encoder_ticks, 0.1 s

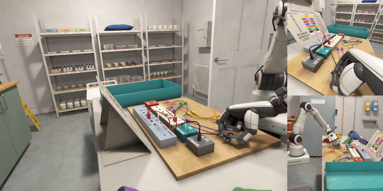R joints -28 17 118 146 -76 14, 590 56 34, 50 -12 -86, -16 -99 4, 0, tips 25 56 154, 26 81 155, 9 61 93, -14 58 83, -30 58 75. Torso joints 390. Base. Camera 1134 312 388, -53 -80 -29, -82 57 -6
1725,2245,3390,3706,1181,2207,0,25,56,154,26,81,155,9,61,93,-14,58,83,-30,58,75,390,0,0,2048

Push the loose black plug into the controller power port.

1725,2234,3386,3715,1170,2197,0,26,64,150,27,72,151,9,62,89,-14,59,81,-30,59,72,390,0,0,2048
